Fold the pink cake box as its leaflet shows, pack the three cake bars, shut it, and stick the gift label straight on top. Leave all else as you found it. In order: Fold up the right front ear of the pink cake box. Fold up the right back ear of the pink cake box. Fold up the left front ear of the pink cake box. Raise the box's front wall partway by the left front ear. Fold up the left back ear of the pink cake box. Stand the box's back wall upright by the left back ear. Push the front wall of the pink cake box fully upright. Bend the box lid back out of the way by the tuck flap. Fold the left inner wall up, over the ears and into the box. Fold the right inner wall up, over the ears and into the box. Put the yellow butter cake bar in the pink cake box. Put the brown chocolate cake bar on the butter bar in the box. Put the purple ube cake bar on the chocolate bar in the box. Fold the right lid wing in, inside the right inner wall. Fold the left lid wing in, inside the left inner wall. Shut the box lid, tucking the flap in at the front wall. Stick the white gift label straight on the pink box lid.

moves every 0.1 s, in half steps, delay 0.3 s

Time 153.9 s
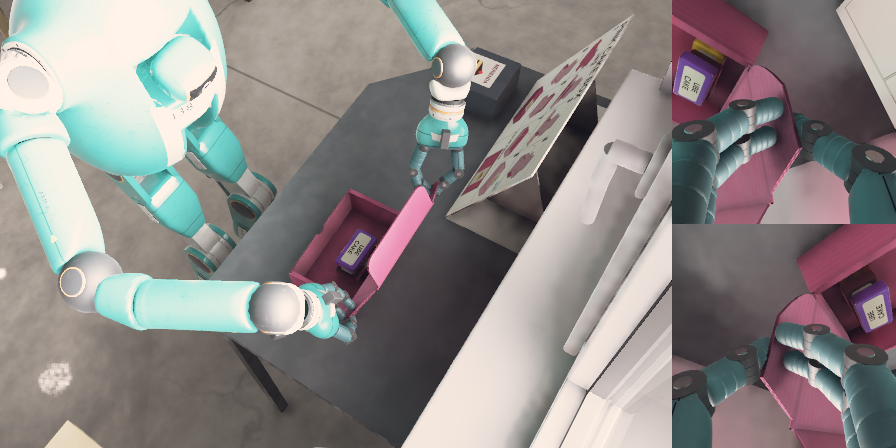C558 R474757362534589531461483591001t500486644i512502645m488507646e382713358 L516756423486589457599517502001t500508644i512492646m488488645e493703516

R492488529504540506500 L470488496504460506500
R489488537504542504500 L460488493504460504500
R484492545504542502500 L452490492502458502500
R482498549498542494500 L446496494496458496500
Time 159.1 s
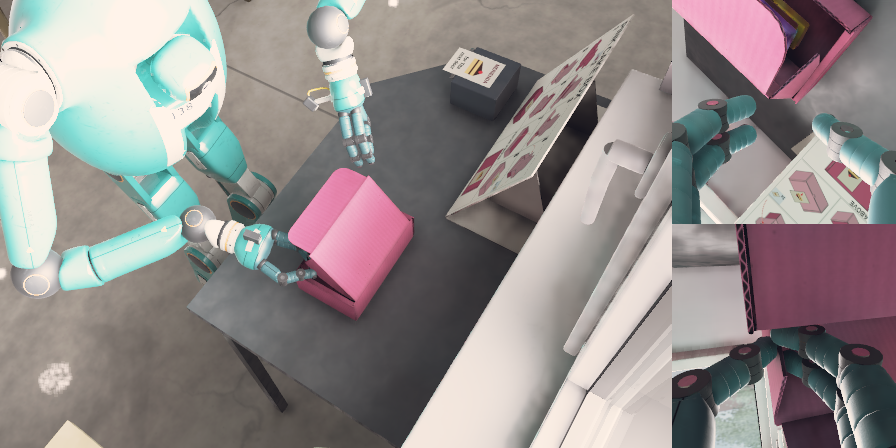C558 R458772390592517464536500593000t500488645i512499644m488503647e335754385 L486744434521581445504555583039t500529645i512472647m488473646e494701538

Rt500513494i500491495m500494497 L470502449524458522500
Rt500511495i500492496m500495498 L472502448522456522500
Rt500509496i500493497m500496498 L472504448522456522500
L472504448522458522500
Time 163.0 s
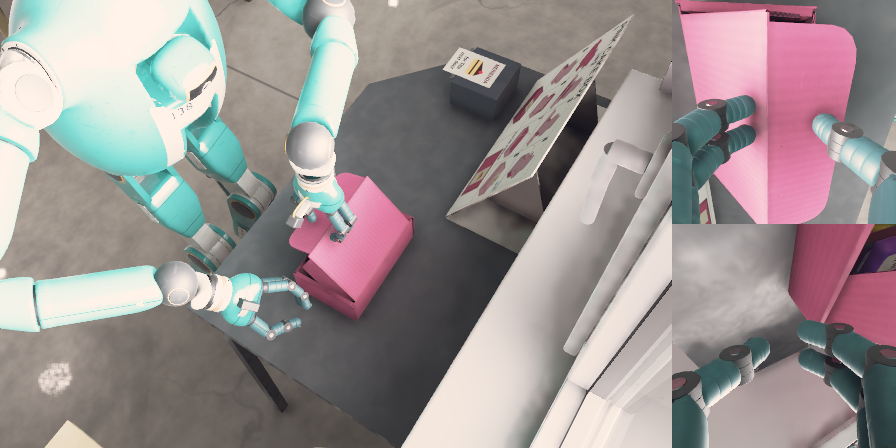C558 R453770365570571508539452579019t500481645i512518647m488518647e347697349 L467752403498600501417497555040t500529645i512472647m488472646e474700476

R561518487534494523500
R565524495532494521500 Li500501499
R568530499530494520500
R567530513525496518500 Lt500499500
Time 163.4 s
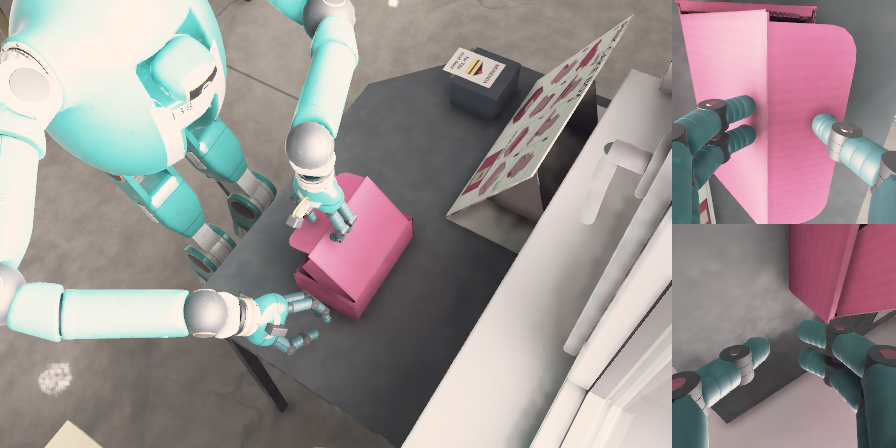C558 R463772360558577525546443569019t500481645i512518647m488518647e361704350 L467752403498600501417497555040t500529646i512472647m488472646e474700476

R564528531519498514500
R549522546511500509500
R534514553
R514508547 Lt500498500i500500501
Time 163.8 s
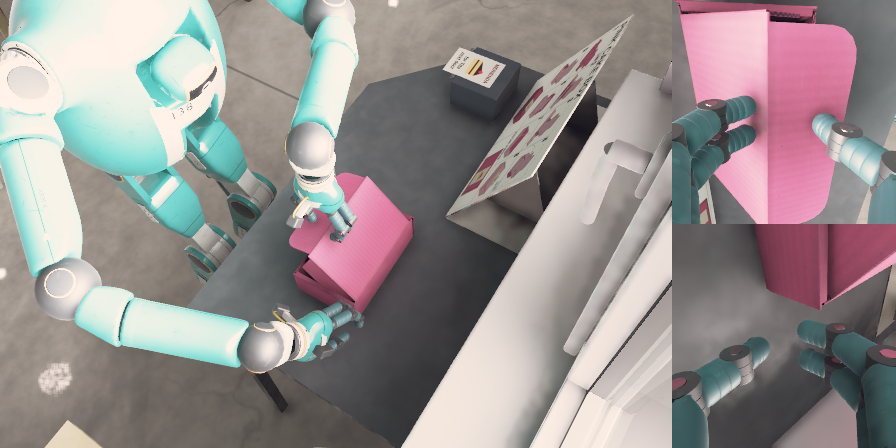C558 R477778363546577544551436558019t500481645i512518647m488518647e384713359 L467752403498600501417497555040t500529646i512473646m488472646e474700476

R499506536e490496493 Lm500500501
R494506520 Li500500501
R498500506 Lt500499500
hold
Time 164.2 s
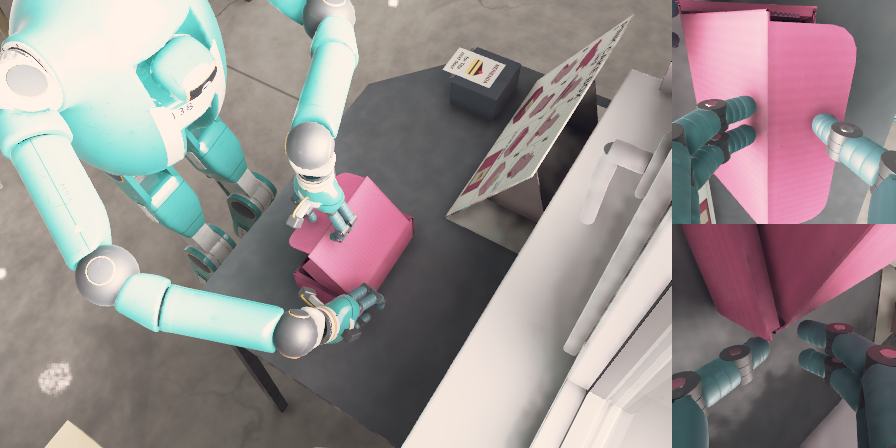C558 R483781373544576547553436555019t500481645i512518647m488518647e387714362 L467752403498600501417497555039t500529646i512472646m488472646e474700476

Ri500501500
hold
R500502502
L501506508493498487500
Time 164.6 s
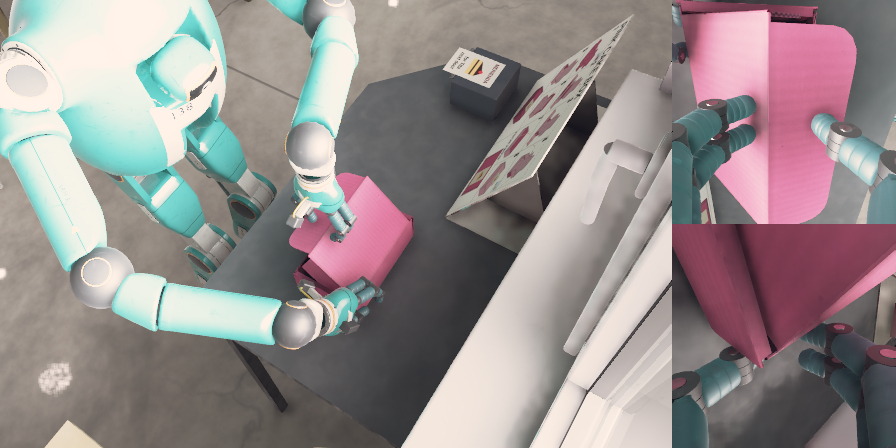C558 R483781375545577546553436555019t500481645i512517647m488518647e387714361 L467752403498600501417497555039t500529646i512472647m488472647e474700476

Rt500500501 L501510518484496473500e531508541
L503516518480496468500
L503518508482498473500
L510520497489500483500
Rt500500499 L517522489496500496500t500500499
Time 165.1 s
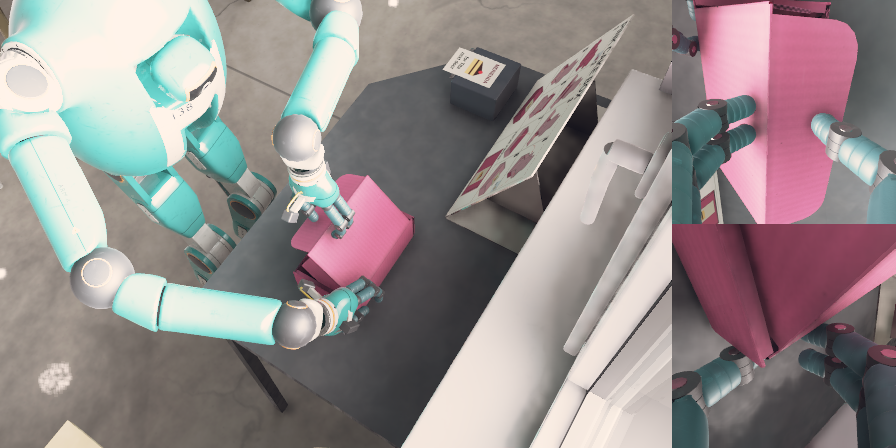C558 R483782375544576547553436555020t500481646i512518647m488518647e387714361 L468754405513599492416515553039t500528646i512472647m488472647e478702482

L523524484507500513500
L527526482516500523500
L519528487513500517500t500499500
L504530498502500502500
